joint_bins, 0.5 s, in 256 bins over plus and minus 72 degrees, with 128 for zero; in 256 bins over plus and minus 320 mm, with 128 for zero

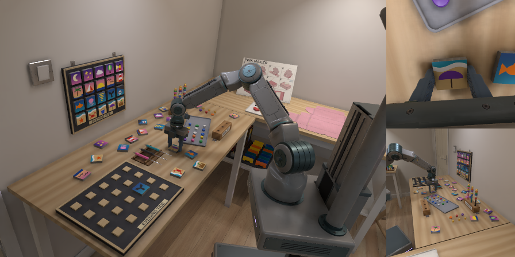R joints -113 -57 -127 96 -54 55 120, 522 -289 814, 0 0 -100, -92 40 0, 49. Torso joints 479. Base. Camera 407 804 1536, 3 -88 -48, -99 -8 9

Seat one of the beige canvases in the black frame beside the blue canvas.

131 137 138 130 135 137 120 101 128 128 128 128
